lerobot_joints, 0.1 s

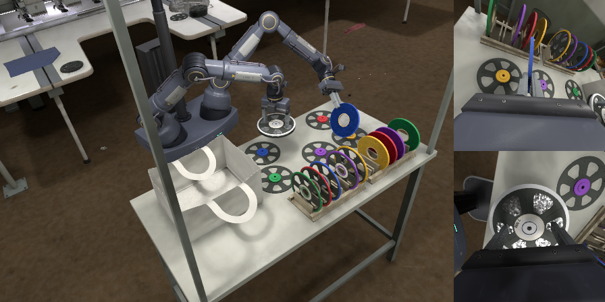R joints -43 60 7 63 -20 73 -51, 439 182 141, 0 0 -100, 95 31 0, 91. L joints 49 33 8 85 -125 -47 95, 561 460 134, 75 -40 -53, -18 -89 42, 6. Torso joints 521. Base. Camera 1311 -747 1051, -62 46 -63, 66 74 -11
{"right_j1.pos": -43.3, "right_j2.pos": 60.0, "right_j3.pos": 7.4, "right_j4.pos": 63.4, "right_j5.pos": -20.5, "right_j6.pos": 73.0, "right_j7.pos": -51.3, "right_grip.pos": 83, "left_j1.pos": 49.0, "left_j2.pos": 32.6, "left_j3.pos": 8.0, "left_j4.pos": 84.8, "left_j5.pos": -124.7, "left_j6.pos": -46.8, "left_j7.pos": 94.8, "left_grip.pos": 5, "t1.pos": 520.7, "forward.pos": 0.0, "left.pos": 0.0, "turn_left.pos": 0.0}

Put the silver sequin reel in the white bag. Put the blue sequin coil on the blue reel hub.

{"right_j1.pos": -40.5, "right_j2.pos": 52.8, "right_j3.pos": 6.9, "right_j4.pos": 68.0, "right_j5.pos": -20.0, "right_j6.pos": 74.8, "right_j7.pos": -51.7, "right_grip.pos": 78, "left_j1.pos": 48.4, "left_j2.pos": 30.7, "left_j3.pos": 7.2, "left_j4.pos": 92.1, "left_j5.pos": -125.5, "left_j6.pos": -49.8, "left_j7.pos": 99.1, "left_grip.pos": 3, "t1.pos": 521.3, "forward.pos": 0.0, "left.pos": 0.1, "turn_left.pos": 0.0}
